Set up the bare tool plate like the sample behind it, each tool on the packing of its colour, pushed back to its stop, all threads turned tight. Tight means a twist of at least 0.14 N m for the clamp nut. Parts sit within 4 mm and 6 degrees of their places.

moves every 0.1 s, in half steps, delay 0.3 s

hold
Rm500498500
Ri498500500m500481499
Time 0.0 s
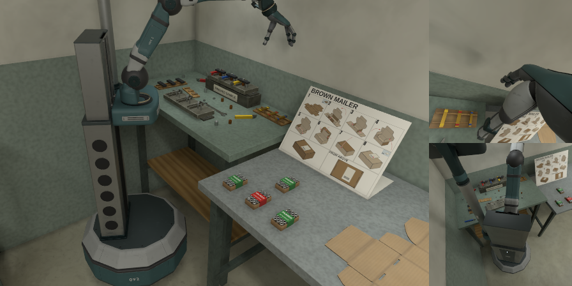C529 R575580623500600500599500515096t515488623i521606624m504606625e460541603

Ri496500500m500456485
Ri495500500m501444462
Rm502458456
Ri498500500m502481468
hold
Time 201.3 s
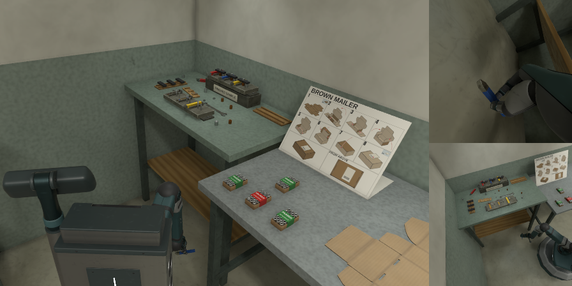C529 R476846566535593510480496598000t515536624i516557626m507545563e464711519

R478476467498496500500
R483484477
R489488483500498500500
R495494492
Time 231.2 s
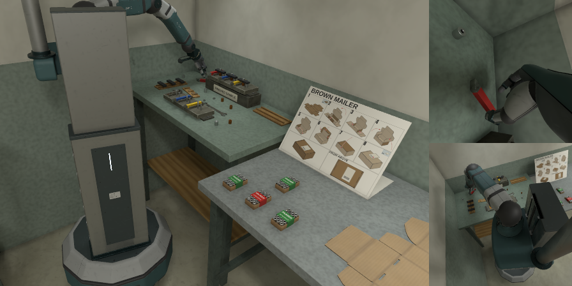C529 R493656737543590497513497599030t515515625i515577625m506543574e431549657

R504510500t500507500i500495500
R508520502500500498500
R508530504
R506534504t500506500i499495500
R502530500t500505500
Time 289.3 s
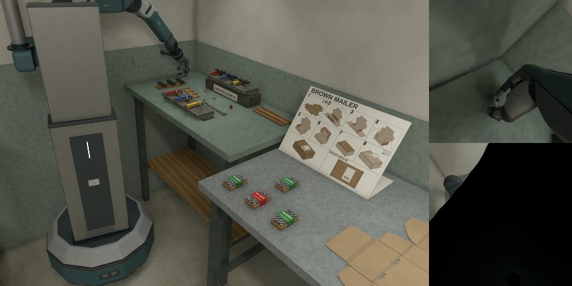C529 R460664753501600499560500580016t515524624i515568626m507544574e405552677

hold
Rt500504500
Rt500504500i500495500
Rt499504500i500496500
Rt499502500i500497500
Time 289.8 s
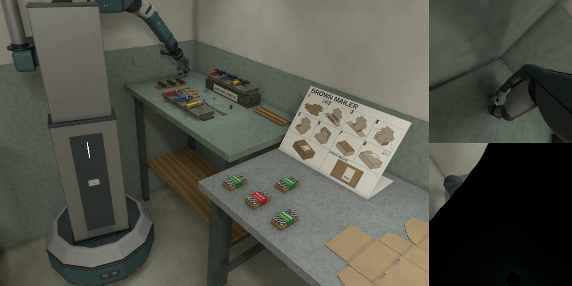C529 R460664753501600499560500580010t515528624i516564625m507544574e405552677

Rt500503499i500496499
Rt501508497i501492497m500500497
Rt502512496i502489496
Rm500500497
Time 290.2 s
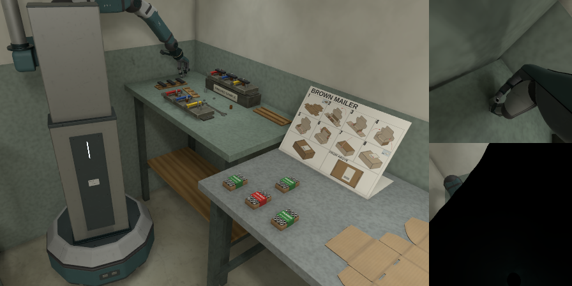C529 R460664753501600499560500580007t515531625i515561626m507544574e405552677

Rt501511497i502489496m500500497
Rt500511497m500500497
Rm500500497
Rm500500497
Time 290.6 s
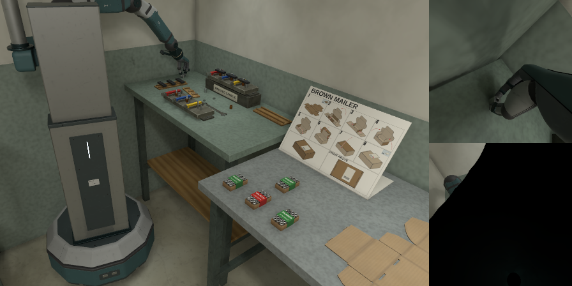C529 R460664753501600499560500580005t516532624i516559625m507544571e405552677

hold
Rm500500497
hold
R500496500m500500497
R500486500
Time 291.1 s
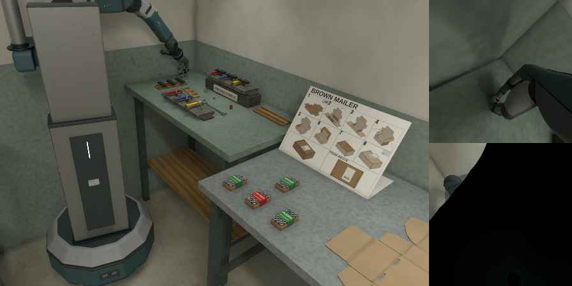C529 R460664753501600499560500580005t516532624i516559625m507544566e405552677

R500474498
R501460484
R504452468500504500500
R508458438500508500500
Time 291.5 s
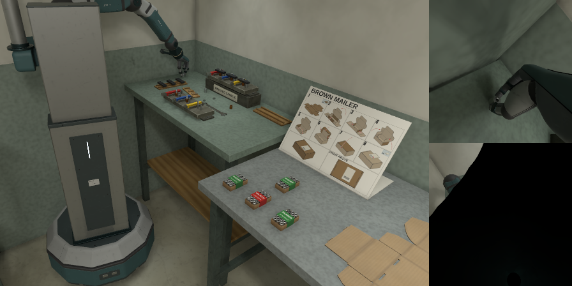C529 R460662753501600499560500580005t516532624i516559625m507544563e405551677

R514472411500510500500
R517484397500512500500
R517488395500514500500
R517490395498514500500
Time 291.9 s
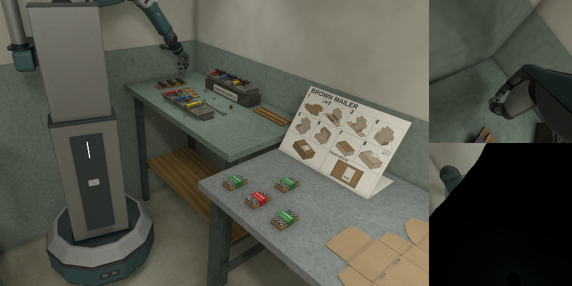C529 R461653744502600500563499578005t516532624i516559625m507544563e405538674

R519490393498514500500
R519490391500516500500
R519490393500516500500
R519492393500516500500
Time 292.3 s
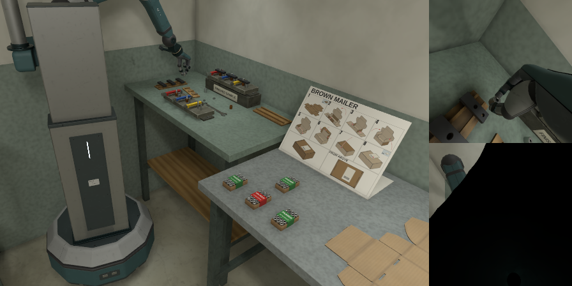C529 R464650722502600500571499571005t516532624i516559625m507544563e409526666

R519492393500518500500
R519490393500518500500
R519490391498518500500
R519490391498520500500
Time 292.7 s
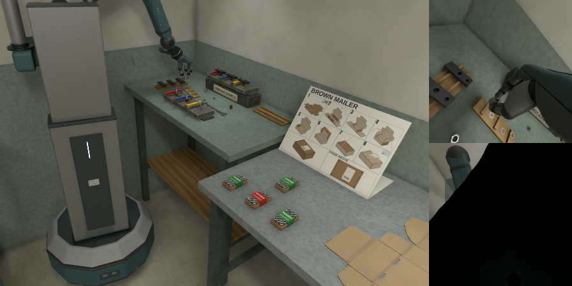C529 R468649699503600500579498561005t516532624i516559625m507544563e413518656

R517490391500520500500
R519490393500520498500
R519492391500522498500
R519490391500522500500
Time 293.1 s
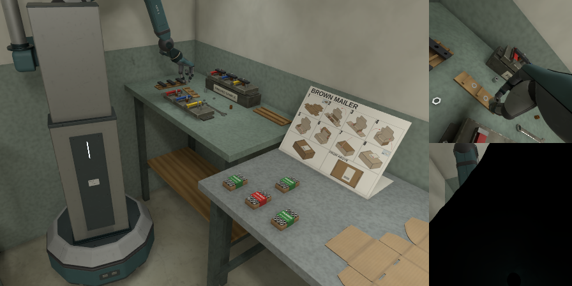C529 R471646677503600499587498549005t516532624i516559625m507544563e417513646

R517490395498522500500
R514492401498520500500
R514494413498518500500
R513500427498514500500
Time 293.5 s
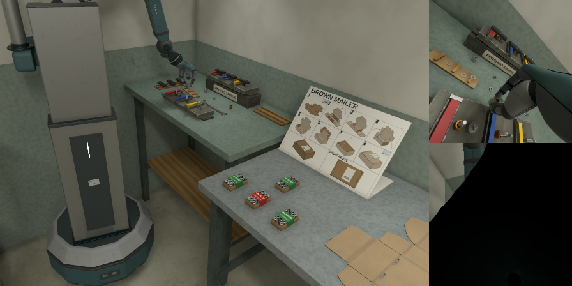C529 R475644654504600499594497535005t516532624i516559625m507544563e420509634

R510506442500512500500
R506512466
R503516484500502500500
R500512494
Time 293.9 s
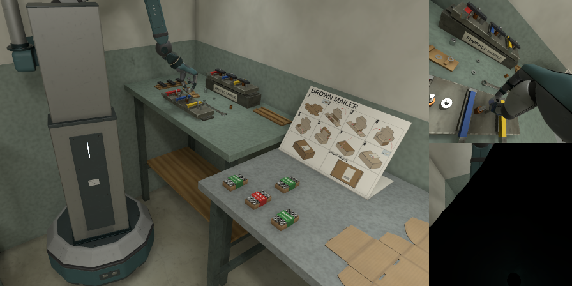C529 R477644638504600498597497523005t516532624i516559625m507544563e421508624

R500504498500500500500
hold
hold
R498508500500500498500
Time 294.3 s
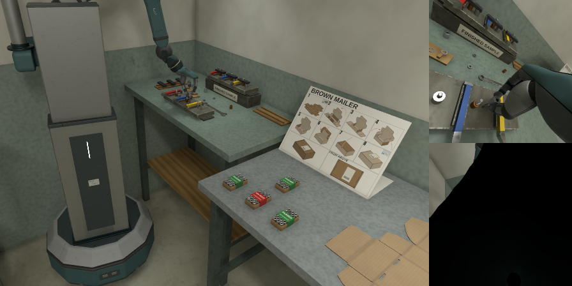C529 R478646635504600498598497521005t516532624i516559625m507544563e423510622

R498518500
R498526500
R500530500
R500530500
R500526500
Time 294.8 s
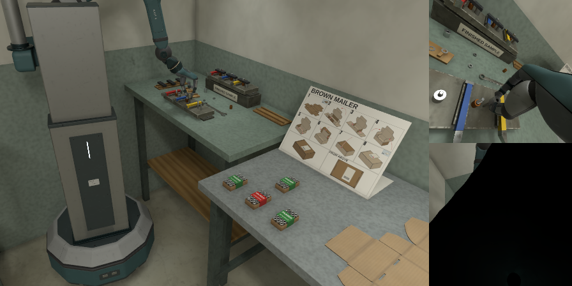C529 R478648635504600498598496521005t516532624i516559625m507544563e424512622

R498518500
R498512500
R500506500
hold
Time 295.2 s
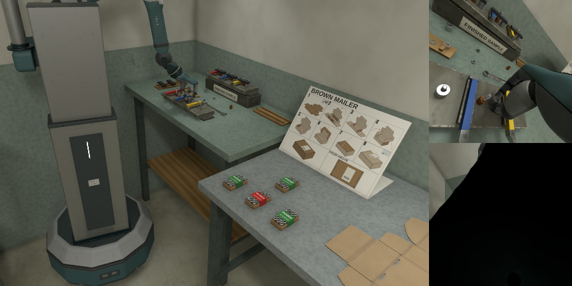C529 R478654635504600498598496521004t516532624i516559625m507544563e427517622

hold
Rt501508498i501492498m500501500
Rt500503499i500497499m500501500
Rt500499500i500501500m500499500
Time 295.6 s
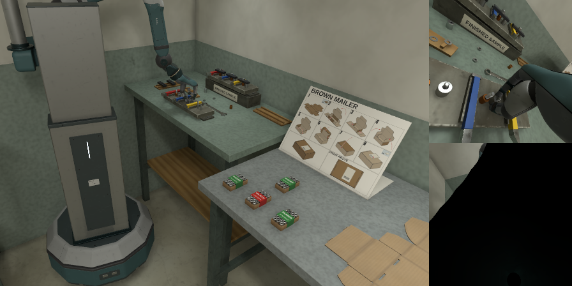C529 R478656635504600498598496521004t516532624i516559625m507544563e428518623

Rt500497500i500503500m500499500
Rt500495500i500505500
Rt500482500i500518500m500501504
Rt500485500m500499504
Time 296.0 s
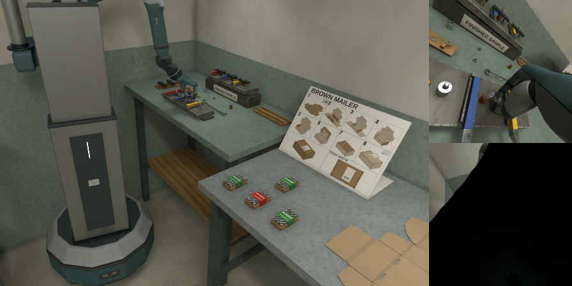C529 R478656635504600498598496521006t516532624i516560625m507545563e428518623

Ri500512500m500500506
Rm499500506
Rm499500506
hold
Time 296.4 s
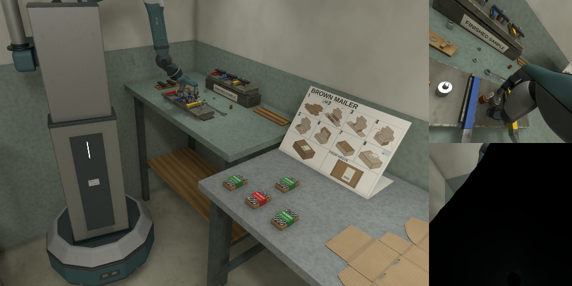C529 R478656635504600498598496521026t516518624i516575625m507544566e428518623

Rm500500503
hold
hold
R500498500
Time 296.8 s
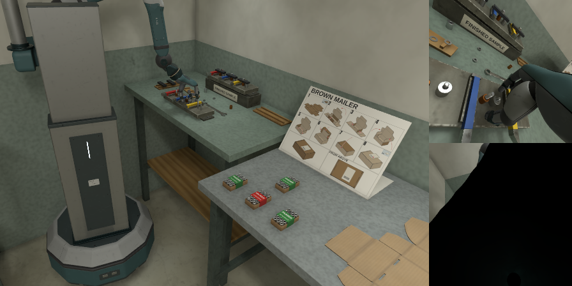C529 R478656635504600498598496521032t516514624i516579625m506544573e428518623

R500488500
R500478502
R501462508504502500500
R505454520506504500500
R515464549512506499500
R523480576518508499500
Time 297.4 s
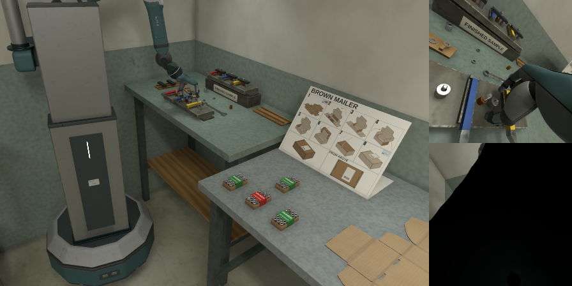C529 R478653635505600498598496521032t516514624i516579625m506544574e427516623

R527492588522510501500
R528498592522510501500
R528500594524510502500
R528500594524512502500
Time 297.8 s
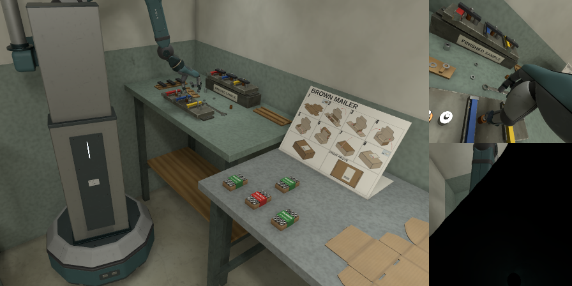C529 R481646644505600506599494516032t516514624i516579625m506544574e423512626

R526502594524512504500
R528500594524512504500
R526500594524512504500
R527502588524512505500
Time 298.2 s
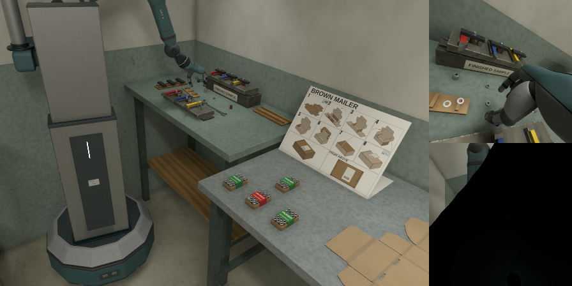C529 R487646664504597523600494507032t516514624i516579625m506544574e424516635

R523512578522512505500
R518524563518508503500
R510536539510504501500
R505540516504502500500
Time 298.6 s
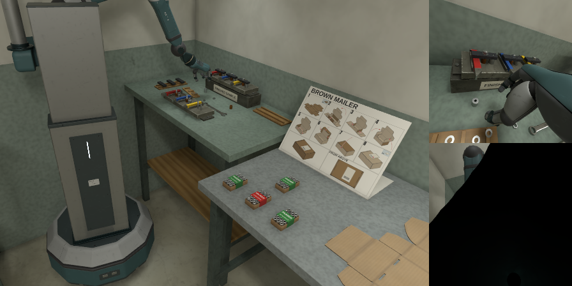C529 R493646685503592539600497497032t516514624i516579625m506544574e423523643

R502532504502502500500
R500522500
hold
hold
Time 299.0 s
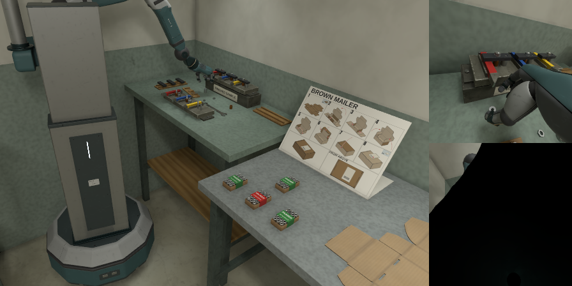C529 R496653694503589546600500493032t516514624i516579625m506544574e425532648

R500500500
hold
R500502500t499506500i499494500
R500510500t500502500i500499500
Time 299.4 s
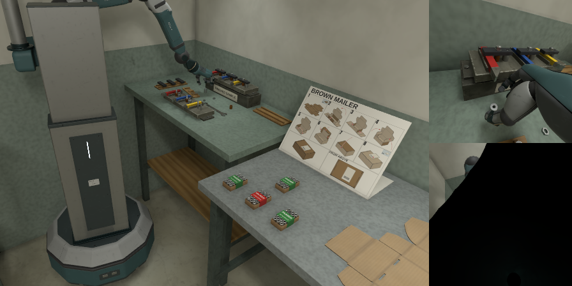C529 R496656694504588547600500493032t516514624i516579625m506544574e425535648

R502520498t500506500i500495500m500500499
R502528500i500495500m500499500
R500532500m500499500
R500526500t500503500i500495500m500500501
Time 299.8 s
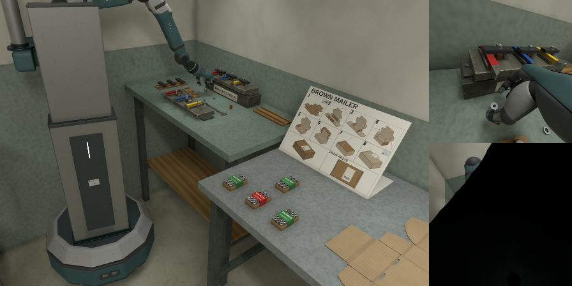C529 R496657694504588547600500493027t515517624i515576625m506544574e426536648

R500518498t500503500i500496500m500501500
R500508498
Rt500503500
Rt499500500i500498499
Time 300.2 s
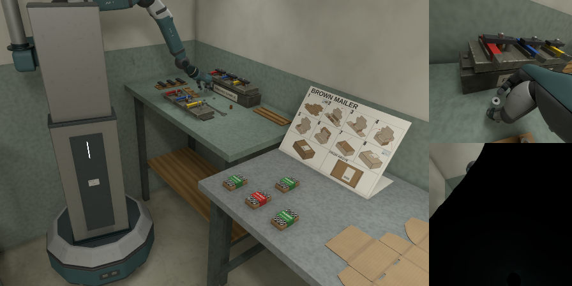C529 R496663694504588547600500493020t516521624i515570625m506543574e427541649

Rt500504500i501493499m500500499
Ri500495500m500500501
R500500502t500504500
Rt499503500i499497500m500500501
Rt499503500i500496500
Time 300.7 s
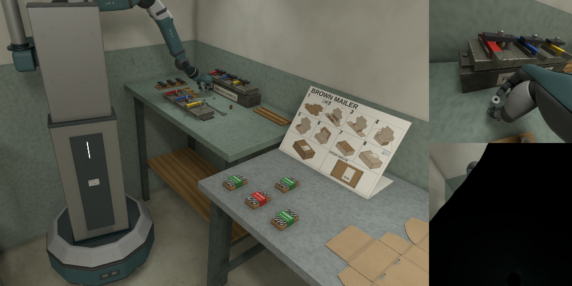C529 R496664694504588547600500493014t516525624i516565625m506544574e427542649

Rt499503500i500496500
Rt500504500i500496500
Rt500504500i500496500
Rt500501500i500498500
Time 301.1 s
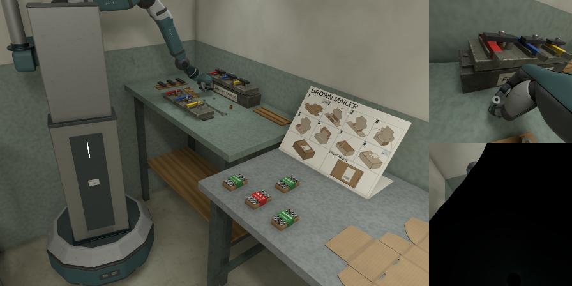C529 R496664694504588547600500493008t515529624i515561625m506544575e427542649

Rt501505499i501494498m500500498
Rt501510497i502490496m500500497
Rt501511497i502489496m500500497
R498498500t501513496i502489496m500500497
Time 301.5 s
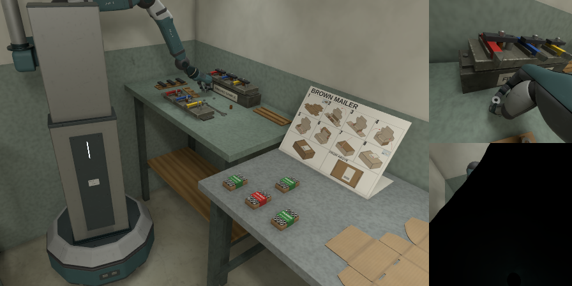C529 R496664694504588547600500493007t515530625i516559626m506544575e427542649

R492492498m500500497
R482484493m500500497
R471472488m500500497
R461462486500498500500
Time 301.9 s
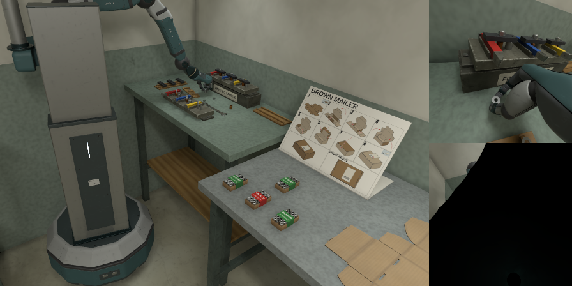C529 R496664694504588547600500493005t515531624i516558625m506544571e427542649

R448454495500496500500m500500497
R437450510500492502500
R428458530500488502500
R419470543500486500500m500500497
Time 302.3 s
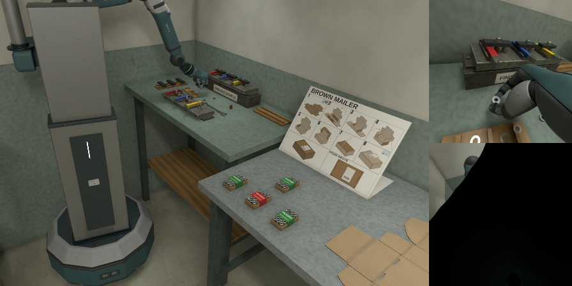C529 R489657692504588547600499493005t515531624i516558625m506544568e425534648

R415476549500484500500
R415478549500482500500
R415478549498482500500
R417478547500482500500
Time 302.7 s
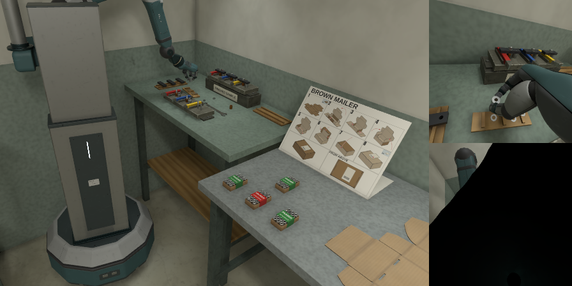C529 R473649698500588547600499502005t515531624i516558625m506544565e419523651

R425480543500484500500
R433484538500486500500
R446486533500488500500
R456490525500490500500
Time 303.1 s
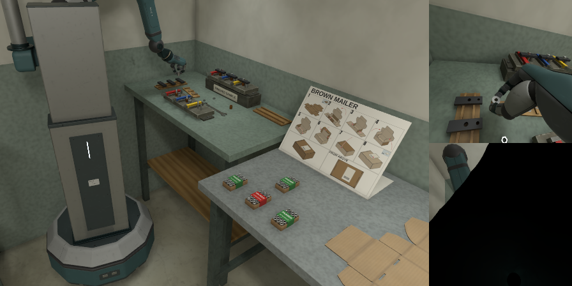C529 R456644707494589546599499515005t515531624i516558625m507544564e411516657

R469492520500492500500
R477494513
R488498507500498502500
hold
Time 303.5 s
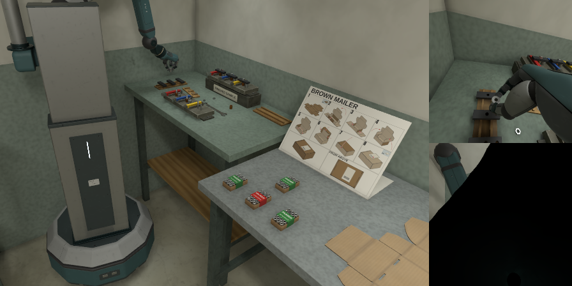C529 R445641713491589545597499523005t515531624i516558625m507544564e405513661

hold
hold
B497500495
B487500481
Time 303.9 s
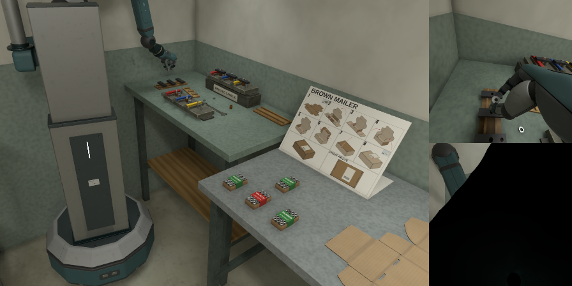C529 R443641714489589545597499525005t515531624i516558625m507544564e404512662

B475501463
R504498494 B466502449
B463502444
R500498500 B466502450
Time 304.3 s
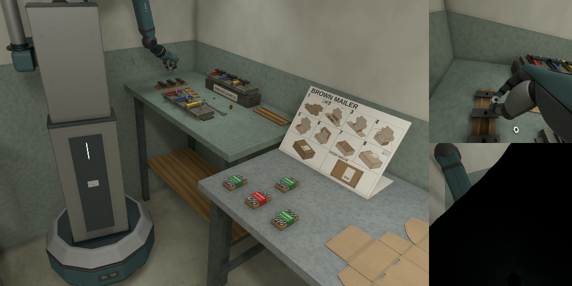C529 R448641709491589545598499521005t515531624i516558625m507544564e406512659

B474501463
R498500502 B487500482
B490500490
R498502506 B481500482
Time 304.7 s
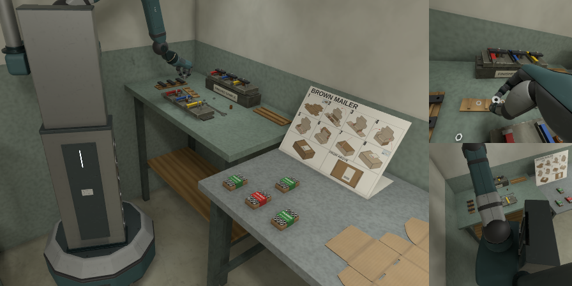C529 R470641678498589546600499505005t515531624i516558625m507544564e420512637

R500500498 B465501467
R503496488 B452502456
R502496492 B446503451
B447502453
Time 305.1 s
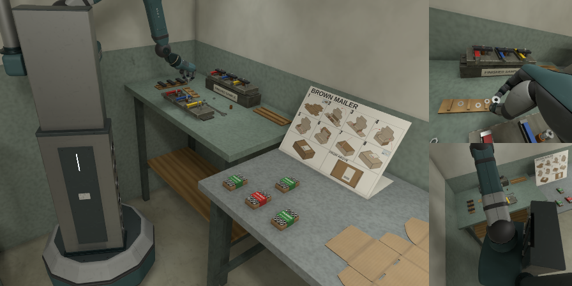C529 R475642667500589546600499501005t515531624i516558625m507544564e424512627

B453502459
B465501469
B481501483
R498502506
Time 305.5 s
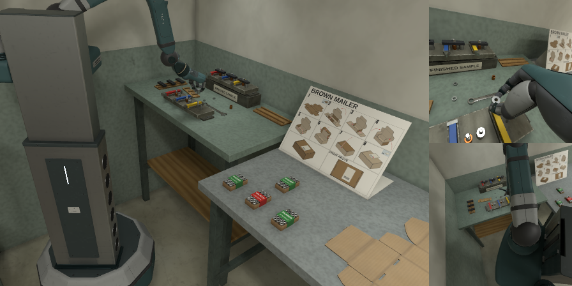C529 R490641627507589546599499487005t515531624i516558625m507544564e433512597

hold
hold
hold
hold
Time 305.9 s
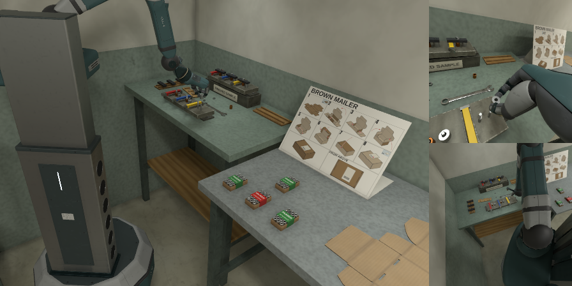C529 R493641615509589545598499482005t515531624i516558625m507544564e436512583

hold
R500498502
R500488500
R500480498
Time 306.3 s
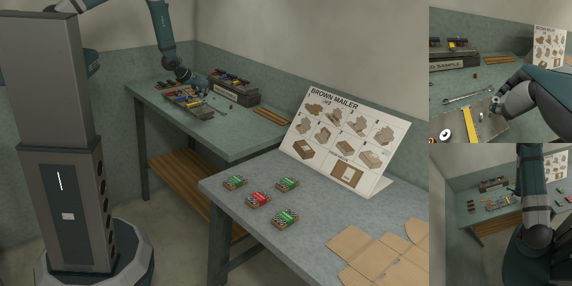C529 R493641615509589545598499482005t515531624i516558625m507544564e436512584

R500496500
R500518502
R500526502
R500522500500500498500
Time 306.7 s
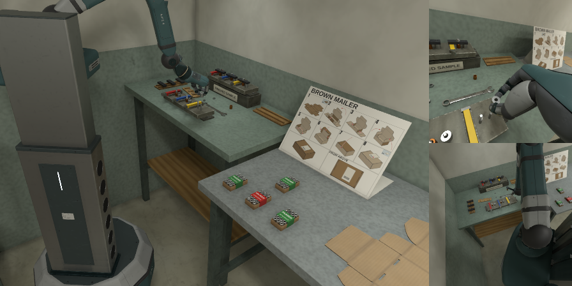C529 R493639615509589545598499482005t515531624i516558625m507544564e435510583

hold
R500504500
hold
hold
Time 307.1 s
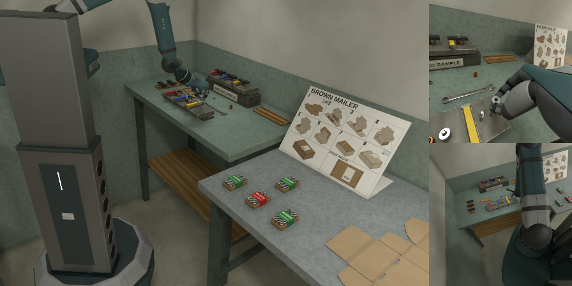C529 R493644615509589545598499482005t515531624i516558625m507544564e437514584

R498510502498498500500
R496520502
R498532502498498500500
R500540500
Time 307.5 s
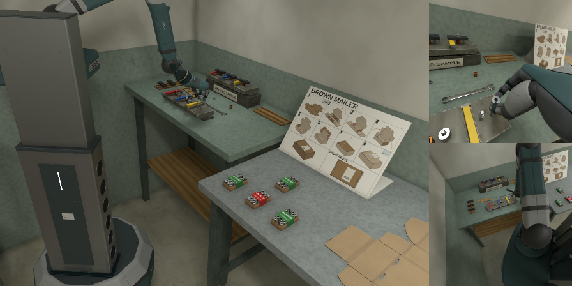C529 R493644615509589545598499483005t515531624i516558625m507544564e437514584

R498540500
R500532500
R500524500
R500516500
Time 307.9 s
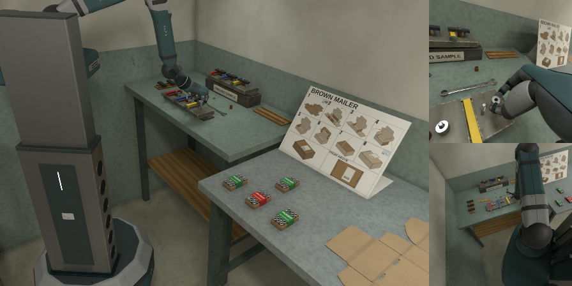C529 R493651615508589544599499484005t515531624i516558625m507544564e439520585

hold
hold
hold
R498500498t501506499i501495499
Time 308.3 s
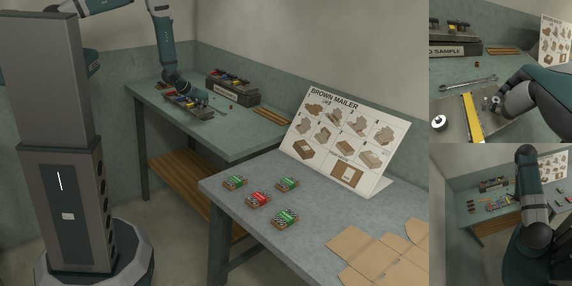C529 R493656615509589545599499484005t515531624i516558625m507544564e441525586

Rt500501500i500499500
R500500500t500498500i500502500
Rt500496500i500504500
Rt500489500i499512500m500500502
Rt500484500i499518500m500499505
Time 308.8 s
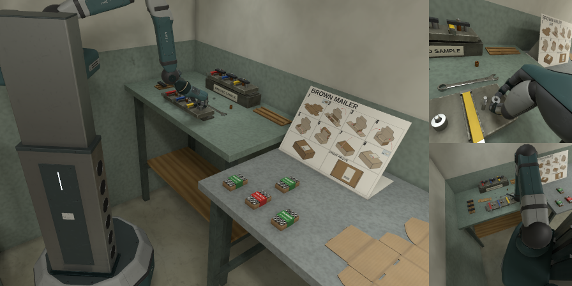C529 R493656615509589545599498484006t515531624i516559626m507544564e442525586

Rt500489500i499514500m500500504
Rt500495500m500499507
Rm500500506
Rm500500505
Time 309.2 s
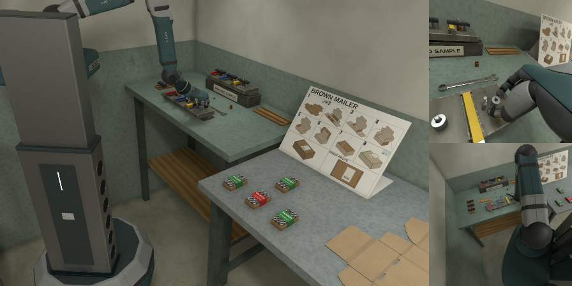C529 R493656615509589545599498484021t515521624i516570626m507544565e442525586

hold
Rm500500501
hold
hold
